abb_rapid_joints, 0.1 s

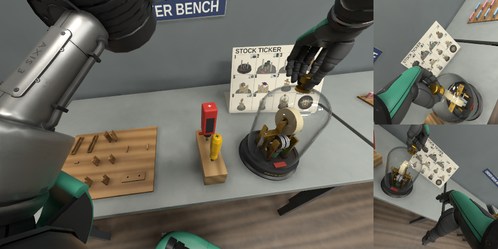R joints 28 66 21 120 83 -100 6, 418 -360 1097, 0 -1 -100, 94 35 0, 96, tips 15 -12 123, 21 106 124, 4 106 125, -13 107 122, -28 104 102. L joints 125 5 -96 78 85 -83 76, 529 -104 1101, -8 -2 -100, -100 -3 8, 16, tips 14 -31 124, 21 -63 125, 4 -62 125, -13 -59 122, -28 -61 109. Torso joints 230. Base. Head 24 38. Camera 141 34 1282, 62 32 -72, 40 -92 -6
T_ROB_R: MoveAbsJ [27.6,66.4,21.0,120.0,83.1,-100.0,5.9], vmax, fine, tool0;
T_ROB_R: g_MoveTo 96.0;
T_ROB_R: Set_thumb [15.0,-12.0,123.1];
T_ROB_R: Set_index [21.1,105.7,124.2];
T_ROB_R: Set_middle [4.0,106.2,125.3];
T_ROB_R: Set_ring [-12.5,106.7,121.6];
T_ROB_R: Set_little [-28.1,104.4,102.2];
T_ROB_L: MoveAbsJ [124.7,4.6,-95.6,77.7,85.3,-83.2,75.7], vmax, fine, tool0;
T_ROB_L: g_MoveTo 16.2;
T_ROB_L: Set_thumb [14.0,-31.1,123.9];
T_ROB_L: Set_index [20.9,-63.2,124.9];
T_ROB_L: Set_middle [3.6,-61.6,124.7];
T_ROB_L: Set_ring [-12.6,-58.7,121.7];
T_ROB_L: Set_little [-27.7,-60.7,109.4];
Set_torso [229.9];
Set_base [0.0,0.0,0.0];
Set_head [23.7,38.3];

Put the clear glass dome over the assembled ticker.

T_ROB_R: MoveAbsJ [27.4,66.3,21.2,120.2,83.0,-100.1,5.9], vmax, fine, tool0;
T_ROB_R: Set_thumb [14.9,-11.9,123.1];
T_ROB_R: Set_index [21.1,105.6,124.3];
T_ROB_R: Set_middle [3.9,106.2,125.3];
T_ROB_R: Set_ring [-12.6,106.7,121.6];
T_ROB_L: MoveAbsJ [124.8,4.8,-95.4,78.6,85.3,-83.5,76.4], vmax, fine, tool0;
T_ROB_L: g_MoveTo 1.2;
T_ROB_L: Set_thumb [15.0,-49.5,117.8];
T_ROB_L: Set_index [20.3,-52.2,121.5];
T_ROB_L: Set_middle [3.9,-54.3,122.2];
T_ROB_L: Set_ring [-12.6,-58.0,121.6];
T_ROB_L: Set_little [-27.7,-60.8,109.4];
Set_base [0.1,0.2,0.0];
